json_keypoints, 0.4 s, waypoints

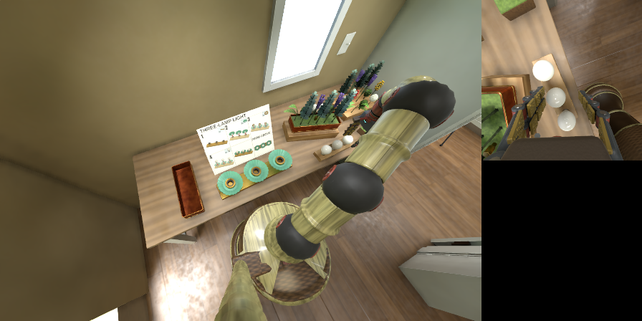R 437 -559 153, 0 0 -100, -99 11 0, 71. Base. Camera 40 170 902, 46 -10 -88, -21 -98 0
{"arm": {"points": [436.3, -559.3, 272.7, 481.7, -563.8, 152.7, 391.4, -554.2, 152.6]}, "base": [0.0, 0.0, 0.000]}

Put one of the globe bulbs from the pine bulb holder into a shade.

{"arm": {"points": [470.6, -606.7, 255.8, 516.4, -603.9, 136.0, 425.9, -610.7, 135.6]}}
